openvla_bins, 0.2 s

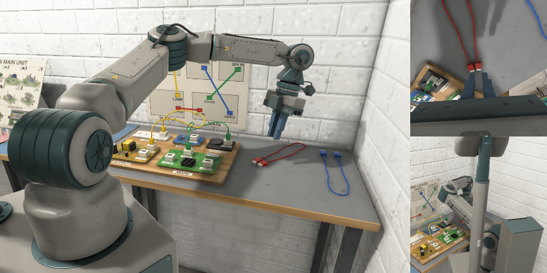R 206 -7 777, -21 94 28, 51 35 -79, 14. Base. Camera 1204, -1 -92 -40

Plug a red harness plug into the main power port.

127 146 137 128 126 127 32 128 128 128
